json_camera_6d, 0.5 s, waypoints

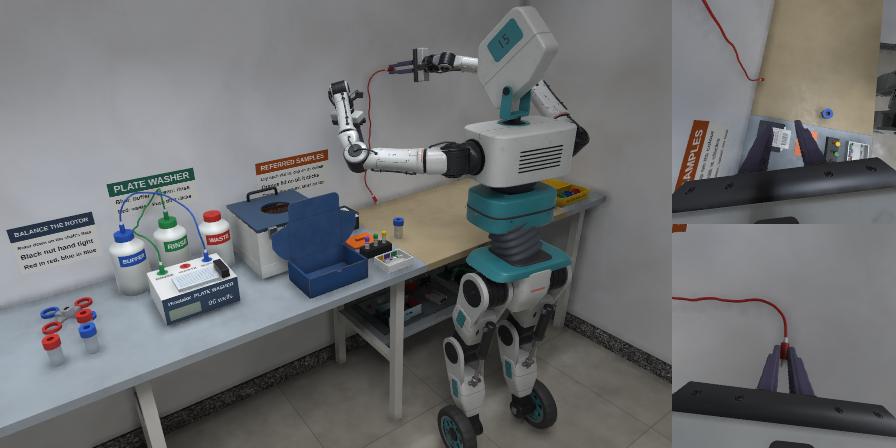R 242 -662 2030, -74 -10 66, -8 -97 -24, 14. L 83 -298 1887, 27 73 63, 77 23 -60, 40. Base. Camera 857, -4 -91 -41
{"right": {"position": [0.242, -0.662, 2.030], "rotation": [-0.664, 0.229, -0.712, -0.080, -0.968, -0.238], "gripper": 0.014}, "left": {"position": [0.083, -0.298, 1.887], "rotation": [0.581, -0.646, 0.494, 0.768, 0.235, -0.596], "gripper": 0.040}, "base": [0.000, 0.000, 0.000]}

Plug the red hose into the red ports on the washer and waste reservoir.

{"right": {"position": [0.242, -0.662, 2.029], "rotation": [-0.664, 0.229, -0.712, -0.078, -0.968, -0.238], "gripper": 0.000}, "left": {"position": [0.083, -0.298, 1.887], "rotation": [0.581, -0.646, 0.494, 0.768, 0.235, -0.596], "gripper": 0.040}, "base": [0.000, 0.000, 0.000]}
